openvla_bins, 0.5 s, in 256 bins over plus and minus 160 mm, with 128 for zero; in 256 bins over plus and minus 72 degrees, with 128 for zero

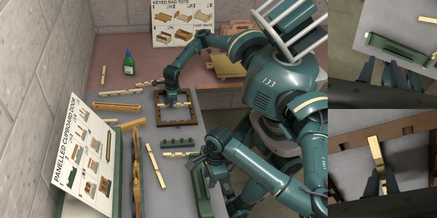R 37 -24 1472, 0 72 70, -9 -69 72, 14. L 150 234 928, -1 72 69, -25 -67 70, 32. Base. Camera 1871, 1 -72 -69

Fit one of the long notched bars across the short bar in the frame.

128 128 128 128 129 127 74 128 128 128 128 128 128 75 128 128 128
